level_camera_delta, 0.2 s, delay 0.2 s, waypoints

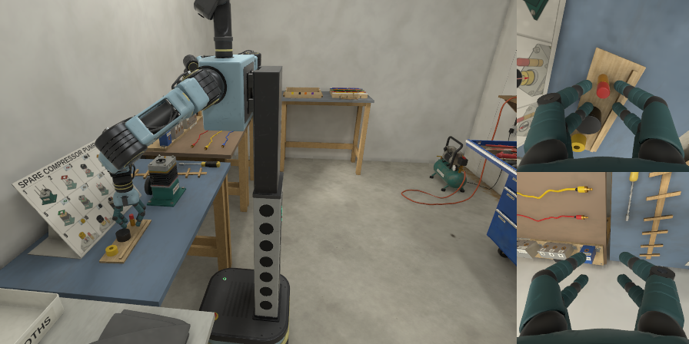R -384 341 1579, -30 93 23, -14 19 -97, 44, tips 19 -30 131, 19 30 131, -19 30 131, -19 -30 131. L -468 629 941, 0 100 0, 96 0 29, 29, tips 18 22 131, 19 -22 131, -19 -22 131, -19 22 131. Base. Camera 667, 0 42 91, 100 0 0

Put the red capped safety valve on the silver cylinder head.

R499500500500500499501t500499500i500500500m500500500r500500500 L500500500500500500485t500492500i500507500m500510500r500491500 B500500500
